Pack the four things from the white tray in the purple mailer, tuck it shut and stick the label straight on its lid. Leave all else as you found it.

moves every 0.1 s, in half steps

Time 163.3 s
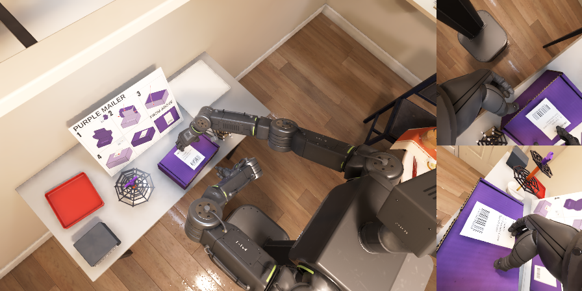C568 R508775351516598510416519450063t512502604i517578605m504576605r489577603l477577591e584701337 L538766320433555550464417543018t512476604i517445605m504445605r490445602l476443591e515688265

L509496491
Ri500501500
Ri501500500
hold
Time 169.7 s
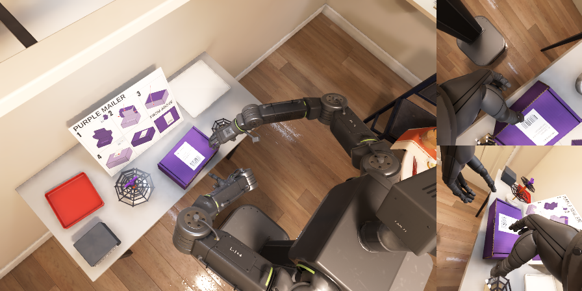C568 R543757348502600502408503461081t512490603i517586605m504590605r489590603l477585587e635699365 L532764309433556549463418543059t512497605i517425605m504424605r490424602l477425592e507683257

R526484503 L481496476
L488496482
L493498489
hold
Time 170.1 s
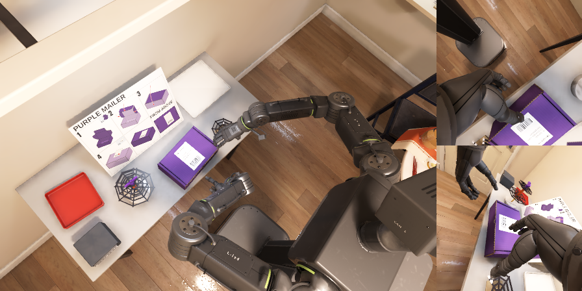C568 R546755348500600500408500461081t512490603i517586605m504590605r489590603l477585587e639698365 L529764305433556549463418543059t512497605i517425605m504424605r490424602l477425592e505682254

hold
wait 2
L500500496
L503498494
hold
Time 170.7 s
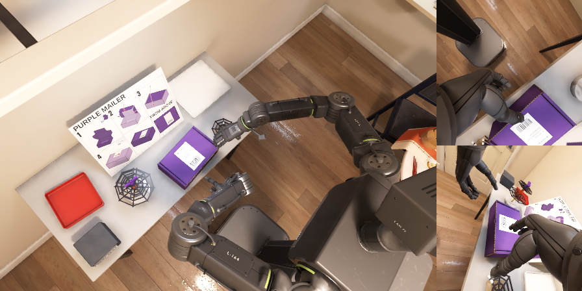C568 R546755348500600500408500461081t512490603i517586605m504590605r489590603l477586587e639698365 L529764305433556549463418543059t512497605i517425605m504424605r490424602l477425592e505682254

hold
hold
L500500498
hold
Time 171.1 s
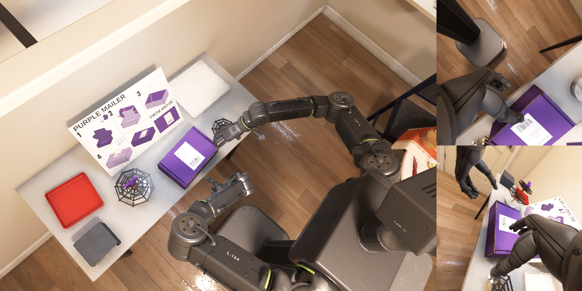C568 R546755348500600500408500461081t512490603i517586605m504590605r489590603l477586587e639698365 L529764305433556549463418543059t512497605i517425605m504424605r490424602l477425592e505682254

hold
hold
hold
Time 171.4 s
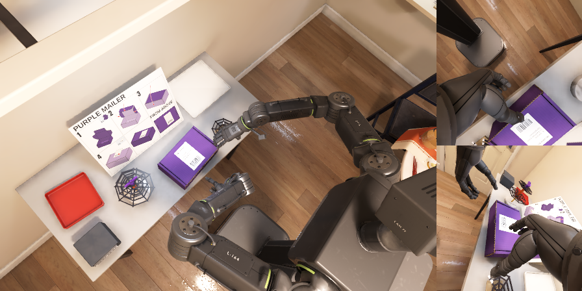C568 R546755348500600500408500461081t512490603i517586605m504590605r489590603l477586587e639698365 L529764305433556549463418543059t512497605i517425605m504424605r490424602l477425592e505682254

hold
hold
hold
hold
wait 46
done
